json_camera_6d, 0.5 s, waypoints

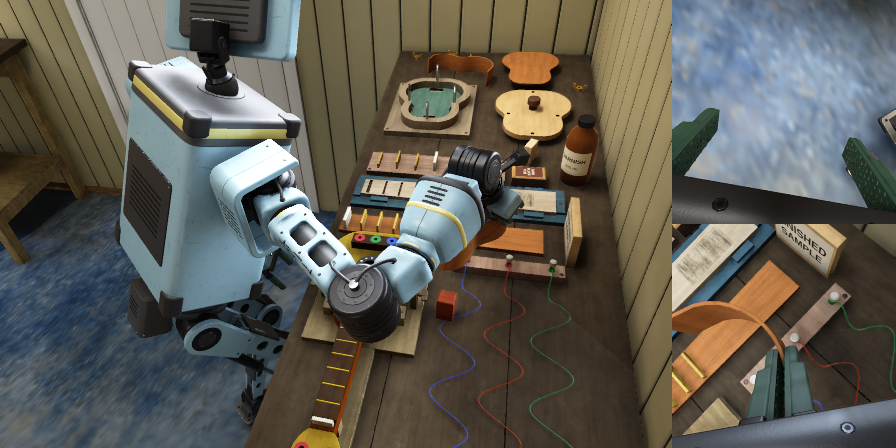R 334 -12 1116, 46 41 79, 65 45 -62, 4. L -184 183 2028, 61 64 48, -14 68 -72, 110. Base. Camera 1825, -10 -74 -66
{"right": {"position": [0.334, -0.012, 1.116], "rotation": [0.606, -0.793, 0.056, 0.646, 0.450, -0.616], "gripper": 0.004}, "left": {"position": [-0.184, 0.183, 2.028], "rotation": [0.783, -0.366, -0.503, -0.145, 0.680, -0.719], "gripper": 0.110}, "base": [0.000, 0.000, 0.000]}

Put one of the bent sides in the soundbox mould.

{"right": {"position": [0.334, -0.013, 1.117], "rotation": [0.607, -0.793, 0.058, 0.646, 0.450, -0.616], "gripper": 0.000}, "left": {"position": [-0.184, 0.183, 2.028], "rotation": [0.783, -0.366, -0.503, -0.145, 0.679, -0.720], "gripper": 0.110}, "base": [0.058, 0.065, -0.013]}
